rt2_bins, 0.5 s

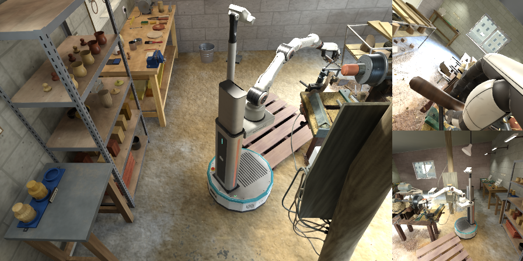R 937 51 271, 31 -24 -92, 84 -38 38, 26, tips 21 38 177, 30 86 178, 7 85 178, -18 82 172, -39 83 155. Base. Camera -965 -942 1387, 33 61 -72, 85 -53 -5

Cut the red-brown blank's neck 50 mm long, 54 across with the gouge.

0 128 128 128 128 128 128 233 128 128 128 128 128 128 128 128 128 128 128 128 128 128 128 128 128 128
